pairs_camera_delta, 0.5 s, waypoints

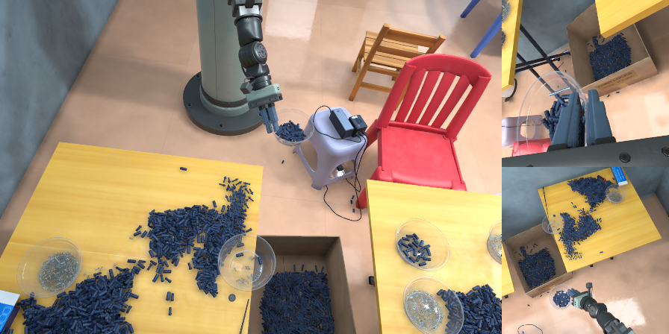R 66 -118 1016, 27 95 17, -90 19 38, 10. Camera 1377, 7 -53 -84

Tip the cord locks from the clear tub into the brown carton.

position x=+80 y=+80 z=+50 rotation rx=+0.4 ry=-3.6 rz=-2.9 grip=-2
